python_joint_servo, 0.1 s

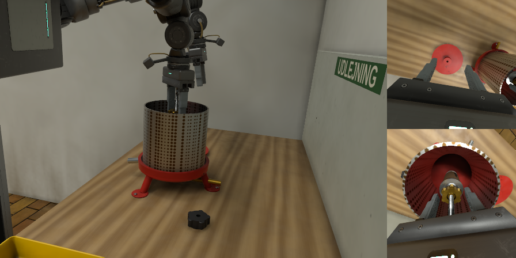R joints 105 -3 -112 81 -70 18 142, 538 -5 228, 0 0 -100, -53 85 0, 61. L joints 116 30 -123 95 -61 12 -35, 606 260 281, 19 -4 -98, -16 -99 1, 68. Torso joints 746. Base. Camera 600 -858 426, -1 96 -28, 100 3 7
right.servo_j([1.826, -0.044, -1.946, 1.417, -1.224, 0.306, 2.483])
right.gripper.move(0.061)
left.servo_j([2.025, 0.523, -2.153, 1.653, -1.070, 0.206, -0.610])
left.gripper.move(0.068)
torso.move(0.746)
base.move(0.000, 0.000, 0.000)

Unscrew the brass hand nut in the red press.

right.servo_j([1.796, -0.035, -1.896, 1.403, -1.278, 0.273, 2.746])
